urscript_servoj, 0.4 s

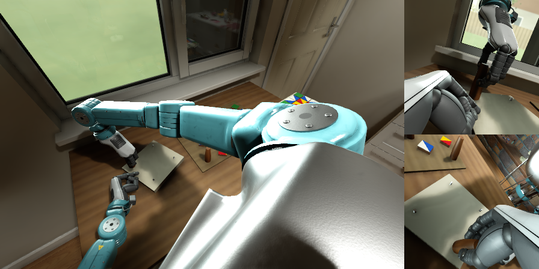R joints 70 17 -61 48 67 -106 -152, 548 -222 863, 29 -2 -96, -96 3 -29, 18, tips 16 31 124, 22 64 124, 4 66 125. L joints 39 -5 -71 53 -66 -14 166, 498 -198 811, 13 -88 -46, -99 -6 -16, 0, tips 21 -44 80, 17 -48 125, 6 -43 74. Torso joints 327. Base. Head -57 47. Camera 103 -67 1383, 37 -58 -73, -84 -54 0
servoj([1.2237, 0.2891, -1.0642, 0.8293, 1.1650, -1.8416, -2.6531]) # right
rq_move(206) # right
set_thumb([0.016, 0.031, 0.124]) # right
set_index([0.022, 0.064, 0.124]) # right
set_middle([0.004, 0.066, 0.125]) # right
servoj([0.6734, -0.0915, -1.2448, 0.9322, -1.1587, -0.2466, 2.8981]) # left
rq_move(255) # left
set_thumb([0.021, -0.044, 0.080]) # left
set_index([0.017, -0.048, 0.125]) # left
set_middle([0.006, -0.043, 0.074]) # left
set_torso([0.327])
set_base([0.000, 0.000, 0.0000])
set_head([-1.0032, 0.8127])

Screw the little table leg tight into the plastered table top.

servoj([1.1690, 0.3345, -0.9256, 0.8595, 1.2366, -1.7139, -1.9684]) # right
rq_move(245) # right
set_thumb([0.016, 0.047, 0.119]) # right
set_index([0.021, 0.056, 0.122]) # right
set_middle([0.005, 0.059, 0.123]) # right
servoj([0.6729, -0.0985, -1.2471, 0.9063, -1.1600, -0.2435, 2.8974]) # left
set_thumb([0.022, -0.045, 0.081]) # left
set_index([0.015, -0.056, 0.126]) # left
set_torso([0.325])
set_base([0.000, 0.000, -0.0003])
